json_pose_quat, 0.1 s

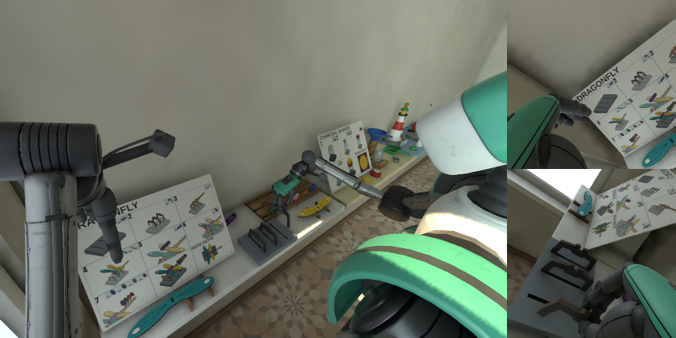R 505 -123 904, -4 6 -100, 17 98 6, 2, tips 15 37 124, 24 53 125, 6 53 125, -10 43 56, -22 42 51. L 410 427 1204, 0 0 -100, -100 0 0, 96, tips 15 12 123, 21 -106 124, 4 -106 125, -13 -107 122, -28 -104 102. Base. Camera 54 424 1498, 65 -56 -51, -63 -77 4
{"right": {"position": [0.505, -0.123, 0.904], "rotation": [0.020, -0.083, -0.996, -0.030], "gripper": 0.002, "thumb": [0.015, 0.037, 0.124], "index": [0.024, 0.053, 0.125], "middle": [0.006, 0.053, 0.125], "ring": [-0.010, 0.043, 0.056], "little": [-0.022, 0.042, 0.051]}, "left": {"position": [0.410, 0.427, 1.204], "rotation": [0.002, 0.707, -0.707, 0.000], "gripper": 0.096, "thumb": [0.015, 0.012, 0.123], "index": [0.021, -0.106, 0.124], "middle": [0.004, -0.106, 0.125], "ring": [-0.013, -0.107, 0.122], "little": [-0.028, -0.104, 0.102]}, "base": [0.000, 0.000, 0.000]}

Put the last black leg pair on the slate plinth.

{"right": {"position": [0.490, -0.098, 0.898], "rotation": [0.033, -0.018, -0.999, -0.025], "gripper": 0.000, "thumb": [0.016, 0.048, 0.120], "index": [0.022, 0.049, 0.124], "middle": [0.006, 0.048, 0.122], "little": [-0.021, 0.041, 0.052]}, "left": {"position": [0.410, 0.427, 1.203]}}
